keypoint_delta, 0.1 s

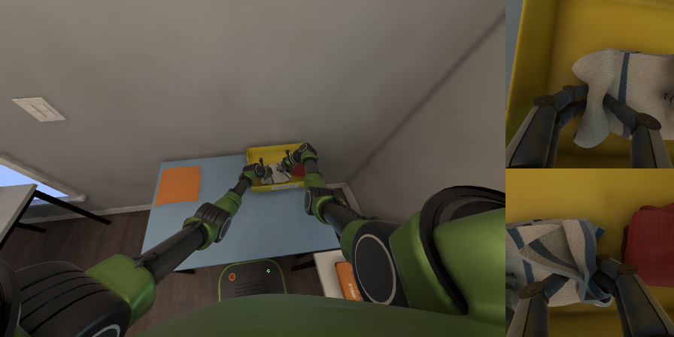R 204 893 581, -3 98 18, 99 0 14, 8, tips 0 -23 144, 12 2 146, -12 1 146. L 57 893 548, -5 91 42, 99 -1 14, 14, tips 0 24 145, 12 -9 146, -12 -6 146. Base. Head -8 56. Camera 1712, 0 83 56, 100 0 0

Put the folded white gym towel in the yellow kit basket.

R505498500473501497526501504t500490501i500525501m500524500 L496498499524501504476501498t500510501i500478501m500476501 B500500500
